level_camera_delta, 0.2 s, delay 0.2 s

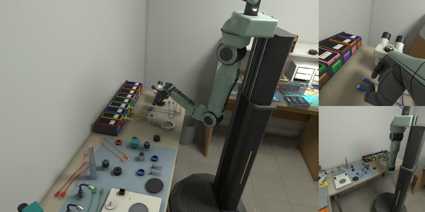R 17 912 1549, -44 89 9, 21 0 98, 6, tips 22 38 129, 24 74 130, 8 53 89, -13 48 79. Base. Camera 1745, 3 52 86, 100 -6 0

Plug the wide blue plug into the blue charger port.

R508507505500501500499t500500500i500500500m500500500r500500500 B500500500
